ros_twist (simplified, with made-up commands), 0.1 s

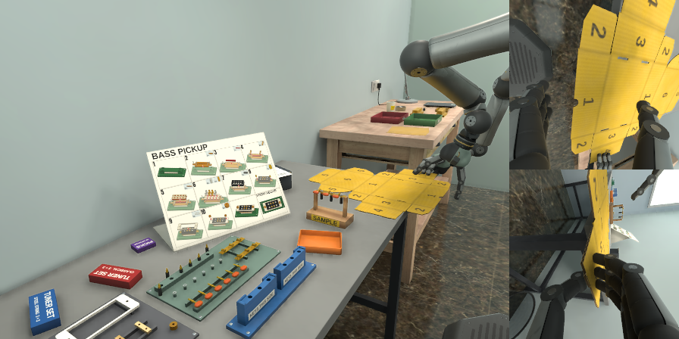R 439 -241 5, 41 89 -21, 9 19 98, 0, tips 0 -9 144, 23 6 147, 0 6 146, -23 6 146. L 348 49 73, 39 1 -92, 92 2 39, 126, tips 0 76 145, 23 -74 147, 0 -74 147, -23 -74 147. Base. Camera 180 1351 516, 56 -77 -31, -81 -58 -4

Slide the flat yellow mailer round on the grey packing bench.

right_twist: {linear: {x: -0.021, y: -0.024, z: 0.000}, angular: {x: -0.07, y: -0.03, z: 0.16}}
right_gripper: {position: 0.000}
right_thumb: {thumb_x: 0.000, thumb_y: 0.000, thumb_z: 0.000}
right_index: {index_x: 0.000, index_y: 0.000, index_z: 0.000}
right_middle: {middle_x: 0.000, middle_y: 0.000, middle_z: 0.000}
right_ring: {ring_x: 0.000, ring_y: 0.000, ring_z: 0.000}
left_twist: {linear: {x: 0.000, y: 0.000, z: 0.000}, angular: {x: 0.00, y: 0.00, z: 0.00}}
left_gripper: {position: 0.126}
left_thumb: {thumb_x: 0.000, thumb_y: 0.000, thumb_z: 0.000}
left_index: {index_x: 0.000, index_y: 0.000, index_z: 0.000}
left_middle: {middle_x: 0.000, middle_y: 0.000, middle_z: 0.000}
left_ring: {ring_x: 0.000, ring_y: 0.000, ring_z: 0.000}
cmd_vel: {linear: {x: 0.000, y: 0.000}, angular: {z: 0.00}}
